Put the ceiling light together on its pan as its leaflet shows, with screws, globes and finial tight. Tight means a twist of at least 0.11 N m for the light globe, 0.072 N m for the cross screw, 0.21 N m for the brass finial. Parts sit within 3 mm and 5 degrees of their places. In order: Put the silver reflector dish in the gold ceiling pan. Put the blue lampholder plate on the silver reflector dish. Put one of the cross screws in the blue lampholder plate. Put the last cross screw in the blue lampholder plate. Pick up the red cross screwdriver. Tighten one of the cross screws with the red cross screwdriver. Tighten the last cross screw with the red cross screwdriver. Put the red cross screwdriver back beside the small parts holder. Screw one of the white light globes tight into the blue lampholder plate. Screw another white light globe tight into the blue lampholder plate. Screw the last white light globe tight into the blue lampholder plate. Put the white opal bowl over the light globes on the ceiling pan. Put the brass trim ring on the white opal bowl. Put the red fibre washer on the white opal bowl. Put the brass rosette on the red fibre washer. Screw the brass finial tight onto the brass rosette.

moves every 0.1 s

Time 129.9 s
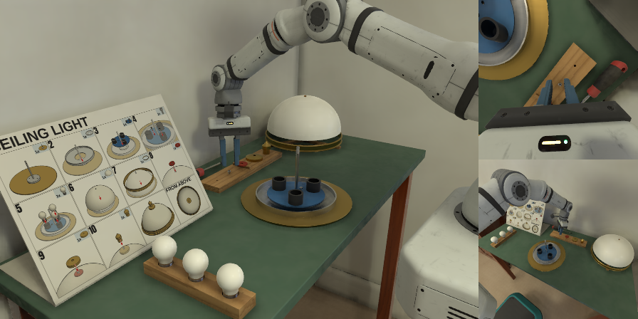C522 R493619524503598483401500484023e547518472

R496504503500498500504
R500499501501500500500
hold
R500500500500500501497
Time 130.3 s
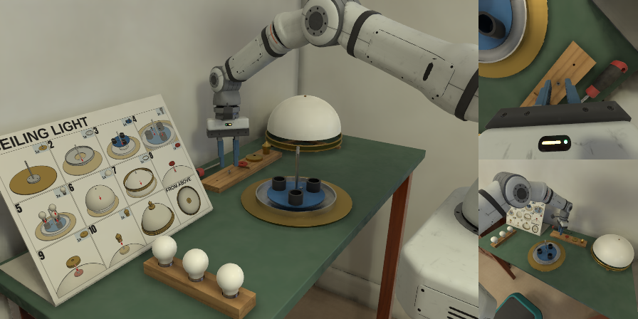C522 R493619525503599483401500483027e546520472

R500500500
hold
hold
hold
hold
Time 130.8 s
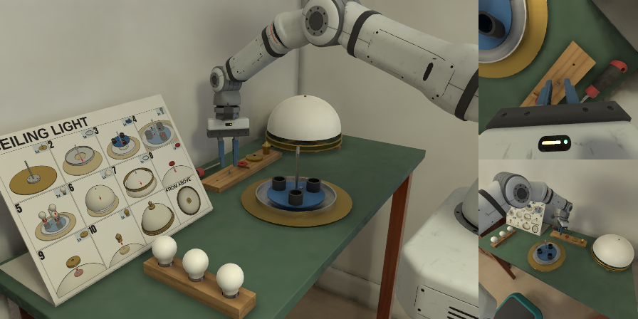C522 R493619525503598483401500483024e546520472

R501506500500500500494
R501512500
R500513500
R500508500
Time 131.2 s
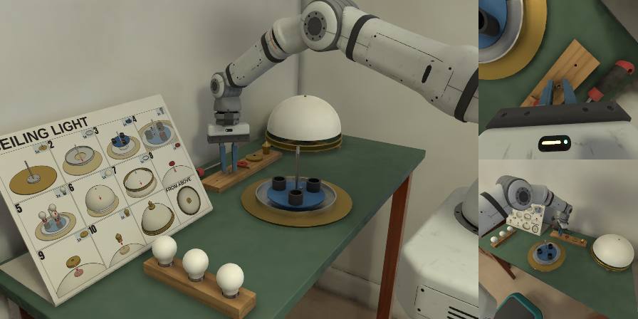C522 R493623525503598483401500483018e546522473

R500503500
hold
hold
R501500499500500500494
